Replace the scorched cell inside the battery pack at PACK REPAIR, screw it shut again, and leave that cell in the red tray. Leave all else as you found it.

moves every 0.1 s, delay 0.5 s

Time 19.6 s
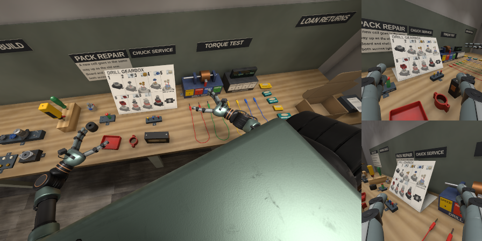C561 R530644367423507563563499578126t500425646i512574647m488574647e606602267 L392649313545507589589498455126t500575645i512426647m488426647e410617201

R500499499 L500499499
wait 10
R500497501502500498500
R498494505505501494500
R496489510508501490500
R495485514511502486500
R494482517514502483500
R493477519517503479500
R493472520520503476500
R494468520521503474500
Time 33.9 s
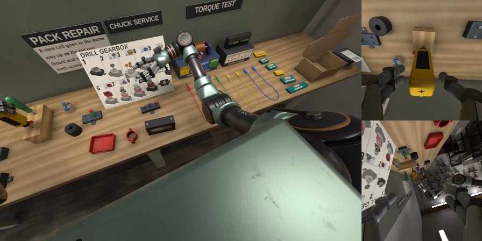C561 R454595365414526455540477411094t500442646i512553647m488553647e534599319 L322607319487593535407500463063t500541646i512461646m488461646e382580246

Rt500514499i500492500m500492500
Rt500502500i500501500m500501500 Lt500492500i500508500m500508500
Lt500488500i500512500m500512500
Rt500495500 Lt500488500i500512500m500512500
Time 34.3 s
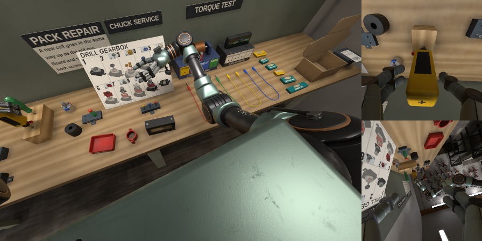C561 R454595365414526455540477411084t500448646i512548647m488548647e535599319 L321611321487593535407500463063t500541646i512461646m488461646e383580246

Lt500492500
Lt500492498i500506499m500506499
Ri500501500m500501500 Lt500484495i500511497m500511497
Lt500475490i500519494m500519494
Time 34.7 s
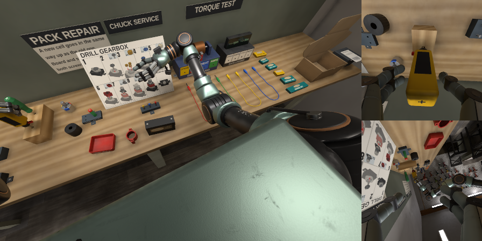C561 R454595365414526455540477411070t500456646i512542647m488542647e534599319 L321611321486593535407500463063t500541646i512461646m488461646e383580246

Lt500474490i500520494m500520494
R494495495502498498500 L502489499t500473489i500522493m500522493
R480489487507495495500 L502473499
R470485482510493493500 L501456499
R471485482509494492500 L501449498
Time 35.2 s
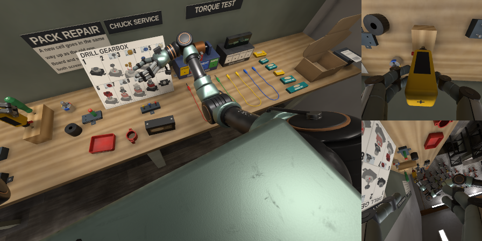C561 R454595365414526455540477411077t500452646i512546647m488546647e535599319 L321611321487593535407500463038t500528645i512473646m488473646e383580246

R481489486506496494500 L507451499502502500500
R493494493503498497500 L519458502504507498500
L532468506507512496500
L543477509510517494500
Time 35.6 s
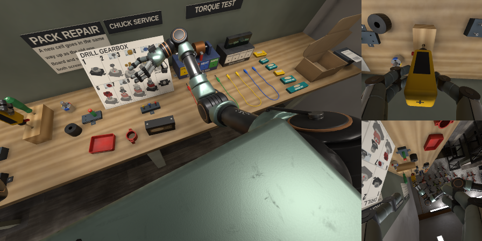C561 R448593361418533453543481412078t500452646i512547647m488547647e530597319 L321605321486593535407500463036t500527645i512474646m488474646e383579247

L549485510512520493500
L551490510513521492500
L552493510513522492500
L552495511513522492500
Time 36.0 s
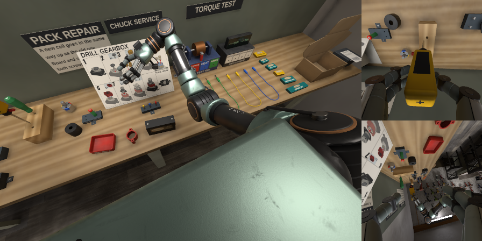C561 R441590357423542452546484413078t500452646i512547647m488547647e521593319 L326586322491592539405504469036t500527645i512474646m488474646e381572249

L553496512513522492500
L554498512513523491500
L553499512513522491500
L552500512514522492500
